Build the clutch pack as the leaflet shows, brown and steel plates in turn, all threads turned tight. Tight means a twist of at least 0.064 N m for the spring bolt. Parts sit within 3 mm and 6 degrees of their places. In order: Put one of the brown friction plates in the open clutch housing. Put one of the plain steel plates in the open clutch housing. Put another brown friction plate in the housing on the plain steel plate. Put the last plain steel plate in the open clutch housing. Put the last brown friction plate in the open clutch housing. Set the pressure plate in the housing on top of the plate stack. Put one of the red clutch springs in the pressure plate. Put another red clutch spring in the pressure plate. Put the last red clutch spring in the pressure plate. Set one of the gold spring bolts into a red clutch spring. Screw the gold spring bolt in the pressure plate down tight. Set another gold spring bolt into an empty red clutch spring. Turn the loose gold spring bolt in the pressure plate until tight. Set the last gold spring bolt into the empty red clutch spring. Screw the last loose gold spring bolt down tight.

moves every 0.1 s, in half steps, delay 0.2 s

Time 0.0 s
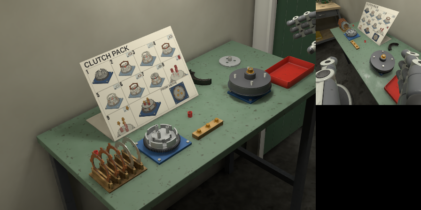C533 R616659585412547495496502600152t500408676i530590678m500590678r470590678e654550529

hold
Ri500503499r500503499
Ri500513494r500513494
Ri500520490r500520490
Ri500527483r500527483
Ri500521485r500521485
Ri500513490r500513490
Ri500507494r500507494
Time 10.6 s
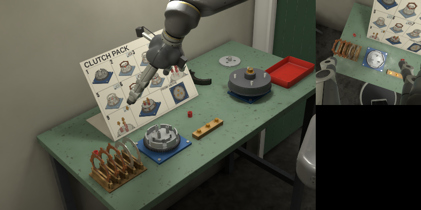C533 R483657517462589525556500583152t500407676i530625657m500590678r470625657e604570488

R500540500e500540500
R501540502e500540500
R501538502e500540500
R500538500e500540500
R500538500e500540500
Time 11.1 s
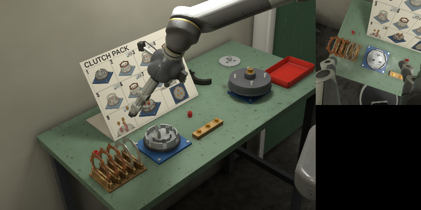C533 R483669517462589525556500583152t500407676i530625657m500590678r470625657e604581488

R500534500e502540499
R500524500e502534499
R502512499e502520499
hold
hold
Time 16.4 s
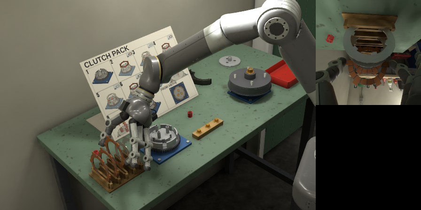C533 R453700500449573454567499425107t500432676i530614665m500563678r470614665e570604499

R508438508538460517500
R514444513543454521500
R519448516546452523500
R524456520546450523500
R530466525545450521500
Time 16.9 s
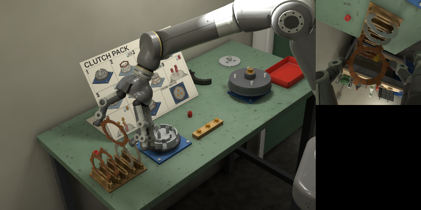C533 R456682502452579462585531458107t500432676i530613666m500563678r470613666e578599497

R538480531545452521500
R541492534545452521500
R543504534545452521500
R541514534546452523500
R541520534546450523500
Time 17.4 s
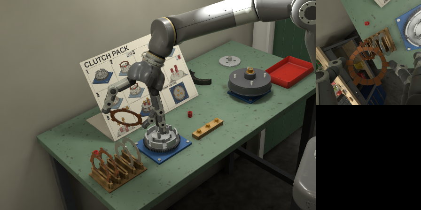C533 R466678511450583475581555519107t500432676i530613666m500563678r470613666e590594496

R540524532547450520500
R540530531547452520500
R537532529545452521500
R535530528541456520500
R530530527538460518500
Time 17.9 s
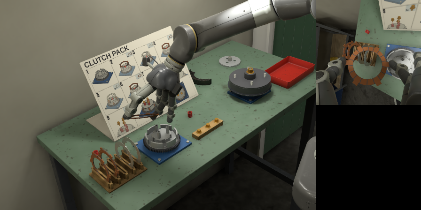C533 R476685520442580485547548574107t500432676i530613666m500563678r470613666e600591495

R527530524535464515500
R524528520533466514500
R524526518531466514500
R524526518531468514500
R522526519529468515500
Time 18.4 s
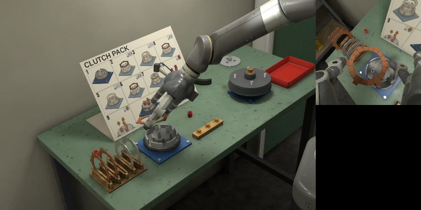C533 R484694527433574489507521597107t500432676i530613666m500563678r470613666e604591495

R519528517529468515500
R517530516526474511500
R511534509517484508500
R505530505507492504500
R502516501
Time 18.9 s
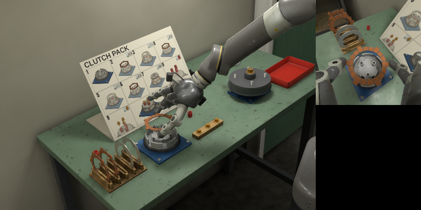C533 R488701531428569489484500599107t500432676i530613666m500563678r470613666e603591498

hold
hold
R500500500
R500508500499498498500
R499520498
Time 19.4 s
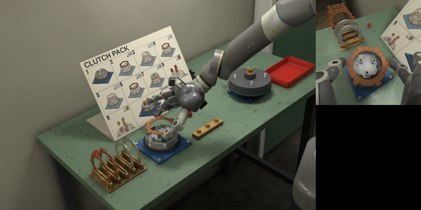C533 R488703531428568488483499599107t500432676i530613666m500563678r470613666e602592499

R498532499
R499536498e483508521
R500534500502500499500e485508521
R500530500
R499524498
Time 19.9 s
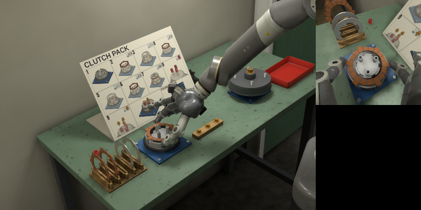C533 R488711531429569488482499598107t500432676i530613666m500563678r470613666e598593503

hold
hold
hold
R500500500
Rt500502500m500497500
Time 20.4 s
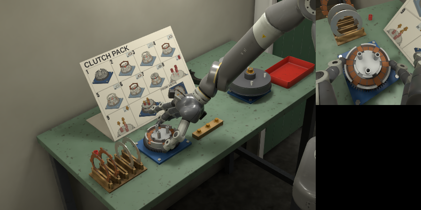C533 R488714530429569488482499598107t500432676i530613666m500563678r470613666e596594505

Rt500501500m500499500
R500500500498502501500t500499500m500501500
Rt500497500m500503500
R500500500500500500500t500496500m500504500
Rt500493500i500503498m500508500r500503498
Rt500495500i500507495m500507500r500507495
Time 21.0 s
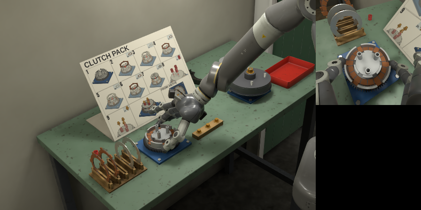C533 R488714530429569488483499599113t500429676i530613666m500566678r470613666e596594505

Rt500497500i500508493r500508493
Ri500507494r500507494
Ri500505496r500505496
R500490500t500504500m500498500
R500470500t500506500i500502498m500495501r500502498
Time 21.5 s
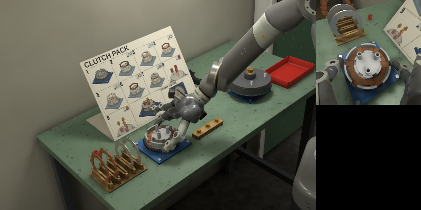C533 R488714530429569488483499598124t500425676i530620661m500572678r470620661e596594505

R500456500495506497500t500505500i500502498m500495500r500502498
R499456498483518492500
R495458497476528488500t500500501i500499501m500496501r500499501
R495462497471534485500t500501500i500501499m500499500r500501499e510494470
R495468495471536485500t500501500i500498502m500496500r500498502e505496472
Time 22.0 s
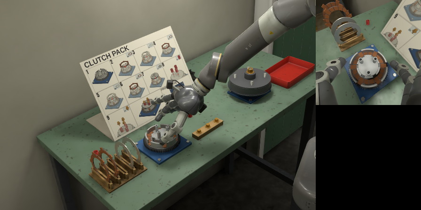C533 R488704530431571489495510599113t500430676i530624657m500566678r470624657e602592499

R492468494469538484500i500501499m500501500r500501499e504496476
R493468496467538484500e502498483
R493470496467538484500m500502500e498500486
R490468493466542482500i500503497r500503497e494500487
R487466489462546482500e491500490
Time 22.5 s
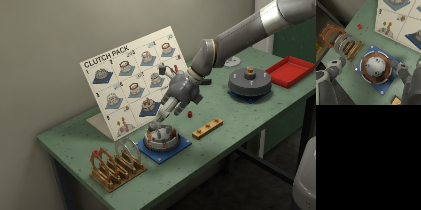C533 R486695529438578490532537587112t500431676i530622659m500566678r470622659e602591493

R482468486460546482500
R479470485459548480500
R476474482459550478500
R473482478459550478500
R468492476457548481500
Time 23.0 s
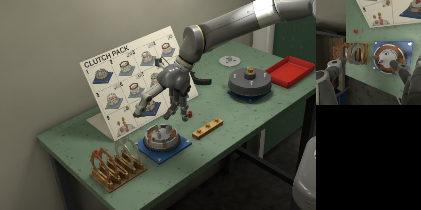C533 R482687525448584485572553545112t500431676i530622659m500566678r470622659e598592491

R468498476457548481500
R468504476457550481500
R470510475459550480500
R470514475459548480500
R471516477458548483500
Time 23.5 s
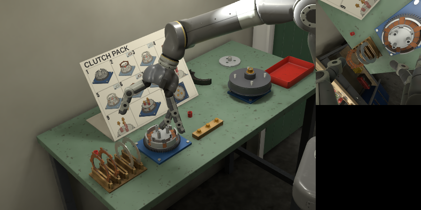C533 R473687518455585474589542486112t500431676i530622659m500566678r470622659e586595491

R473518478458550483500
R475520478459548480500
R476520480462544482500
R479520483465540485500
R487514489475530490500
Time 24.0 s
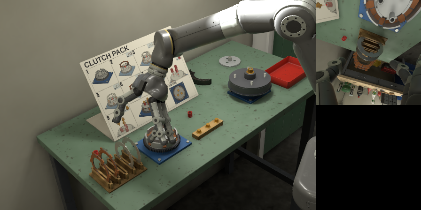C533 R466692511456581461576510435112t500431676i530622659m500566678r470622659e575600491

R494506493488514495500
hold
R500500500
hold
R500510500
R502532499
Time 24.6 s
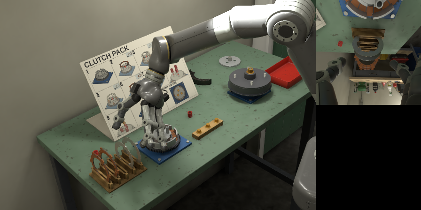C533 R464694509454579458566498425112t500431676i530622659m500566678r470622659e573601490

R502550499500498500500
R500556500
R501554502
R501548502
R500534500
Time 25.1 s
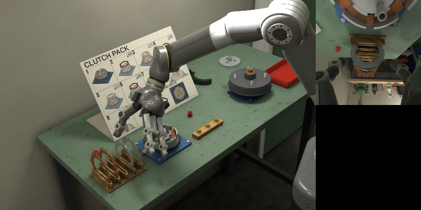C533 R464705509455579457567498426112t500431676i530622659m500566678r470622659e568604492

R502516499
hold
hold
hold
Rt500505500i500503498m500496500r500503498
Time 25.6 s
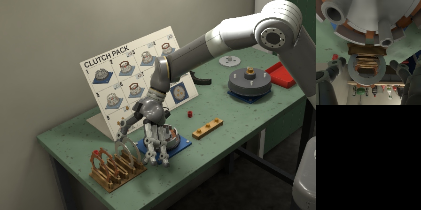C533 R464711509455578458567498426112t500431676i530622659m500566678r470622659e566606492

hold
Rm500495500
Rt500503500m500495500
Rm500495500
Rt500502500m500495500
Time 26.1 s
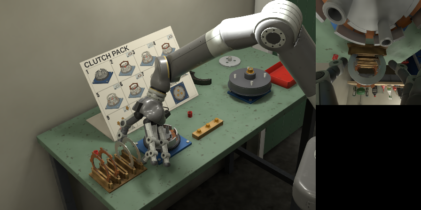C533 R464711509455579458567498426102t500435676i530624657m500561678r470624657e566606492

Rt500503500m500495500
Rt500504500m500495500
Rt500504500m500495500
Rt500504500m500495500
Rt500501500i500499501m500497500r500499501
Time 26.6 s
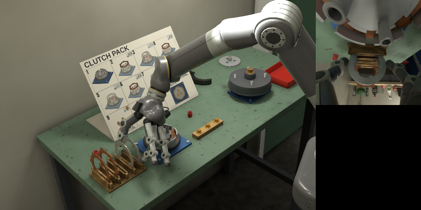C533 R464711509455579458567498426092t500439676i530625657m500554678r470625657e566606492

Rt500501500i500495504m500496500r500495504
R500494500t500503500i500494505m500495500r500494505
R500482500i500493505r500493505
R500470500i500495504r500495504
R500466500i500496504r500496504
R500458500
R500440500501498502500i500496502r500496502
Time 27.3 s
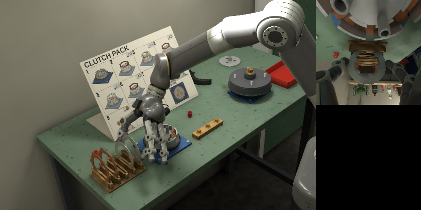C533 R464706509455579458567499426091t500439676i530617663m500554678r470617663e569604491

R502432501510488506500i500502499r500502498
R505440503525472514500i500501499r500501499
R508450506536458523500i500499501r500499501
R510456507539454527500
R513462511540452526500
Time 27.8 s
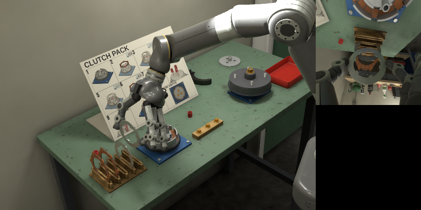C533 R465691510454580461577513437091t500439676i530616664m500554678r470616664e577599491

R516466514540452526500
R521470517540452526500
R526474520541454528500
R527480524541454528500
R530488525540452526500
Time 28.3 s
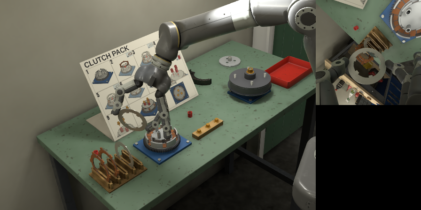C533 R469681514449581470586550489091t500439676i530613666m500554678r470613666e590594491

R530498527540452526500
R530506527540452526500
R530514525540454526500
R527520524540454526500
R527524522540454524500
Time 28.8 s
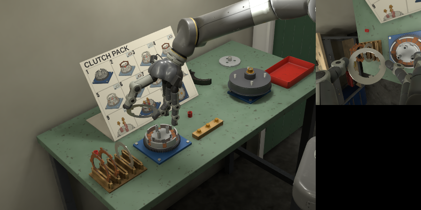C533 R477680521440576476562563547091t500439676i530613666m500554678r470613666e600591493

R522526519538456525500e512500513
R519528517538456525500e508500521
R520530519537456523500e504502522
R519530516536458523500e498504523
R516532512536458523500e495504526
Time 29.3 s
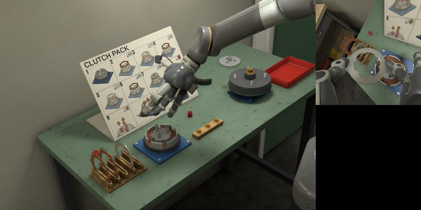C533 R483687527432570476518547586091t500439676i530613666m500554678r470613666e602591497

R514534513536456525500e493506533
R514536513538456525500e491508542
R512538513538454525500e493510550
R511536509531462521500e489512544
R506538507518480512500e486512533
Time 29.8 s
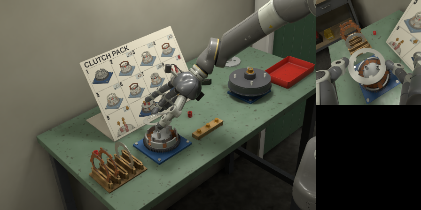C533 R487696530428563470472513595091t500439676i530613666m500554678r470613666e601593507

R502528501507492504500
R500512500502498501500
R500502500
hold
hold
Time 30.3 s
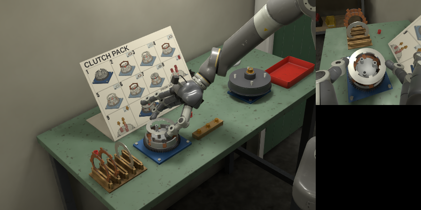C533 R488703531427561467458499591091t500439676i530613666m500554678r470613666e598595512

R500512500502500499500
R500522500503498497500
R499526498
R500522500
R502512499
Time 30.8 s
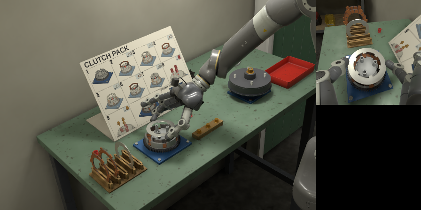C533 R488707531429562468458499591091t500439676i530613666m500554678r470613666e597596513

hold
hold
hold
Rt500501500m500498500
Rt500501500m500500501
Rt500498500m500502500
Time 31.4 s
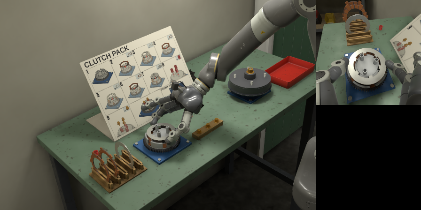C533 R488708531429562467458499591091t500439676i530613666m500554678r470613666e596596514

Rt500497500m500503500
Rt500495500m500504500
Rt500491500i500503498m500509500r500503498
R498500501t500491500i500507494m500508500r500507494
Rt500496500i500508493r500508493
